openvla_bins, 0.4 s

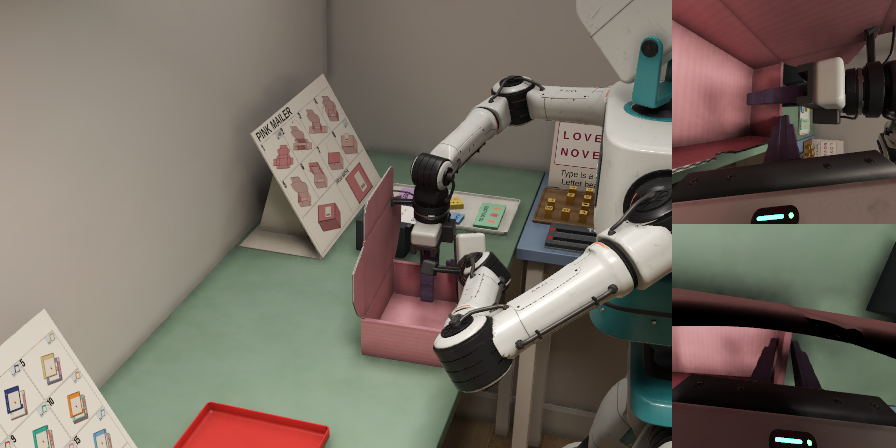R 181 128 1892, 3 86 51, 30 -49 82, 27. L 221 78 1834, -9 -2 100, -5 -100 -2, 0. Base. Camera 969, -1 -90 -44

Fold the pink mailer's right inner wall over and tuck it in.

128 106 117 128 128 128 57 129 118 126 128 128 128 0 128 128 128
